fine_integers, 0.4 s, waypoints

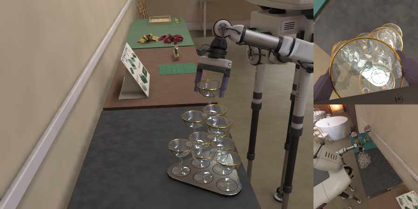R 648 255 367, 32 20 -92, 53 -85 0, 92. Base. Camera 1163 1199 826, -28 -86 -43, -94 34 -6
64846,25531,36714,-28669,-8159,-5681,9184,0,0,0

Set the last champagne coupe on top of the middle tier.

64847,25531,36714,-28681,-8173,-5690,10984,-5,26,1
